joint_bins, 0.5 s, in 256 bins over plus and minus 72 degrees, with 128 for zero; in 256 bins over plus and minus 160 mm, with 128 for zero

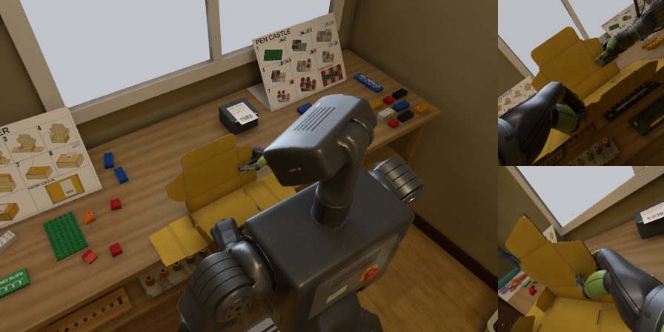R joints 13 34 -25 91 112 -32 -2, 499 -102 102, 0 96 -27, 99 3 11, 0, tips 19 49 118, 22 61 124, 4 60 123, -12 61 122, -28 63 109. L joints -4 33 -59 131 -43 -58 67, 336 41 54, 49 -20 -85, -83 17 -52, 0, tips 15 -41 123, 21 -54 126, 4 -51 124, -12 -48 122, -28 -50 109. Torso joints 405. Base. Camera -264 360 1082, 57 -37 -73, -55 -84 0

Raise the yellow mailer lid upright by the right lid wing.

128 120 136 120 134 119 106 0 128 130 127 128 124 127 128 127 128 128 125 128 128 125 128 128 128 128 128 128 128 128 1 128 128 128 128 128 128 128 128 128 128 128 128 128 128 128 128 128 128 128
